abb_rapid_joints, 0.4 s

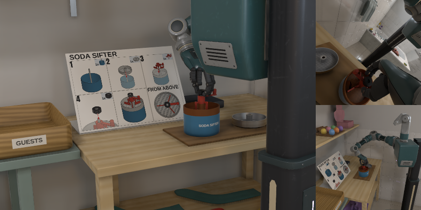R joints 96 48 -112 96 120 -96 -131, 422 -206 149, 0 0 -100, -100 10 0, 35, tips 15 22 124, 24 71 125, 6 72 125, -10 40 65, -22 40 58. Torso joints 729. Base. Camera -696 827 466, 77 -59 -23, -61 -79 -3
MoveAbsJ [95.7,48.1,-112.2,95.8,120.3,-95.7,-130.7], vmax, fine, tool0;
g_MoveTo 34.7;
Set_thumb [15.1,21.8,124.0];
Set_index [24.4,71.1,124.8];
Set_middle [6.4,72.0,125.1];
Set_ring [-10.1,40.4,65.0];
Set_little [-21.8,39.5,57.8];
Set_torso [729.4];
Set_base [0.0,0.0,0.0];

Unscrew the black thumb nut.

MoveAbsJ [95.6,63.2,-111.8,101.7,127.6,-70.9,-92.9], vmax, fine, tool0;
g_MoveTo 35.0;
Set_thumb [15.3,21.9,124.0];
Set_index [24.4,71.2,124.8];
Set_middle [6.4,72.2,125.0];
Set_ring [-10.1,40.1,65.4];
Set_little [-20.8,39.5,59.4];
Set_torso [730.8];
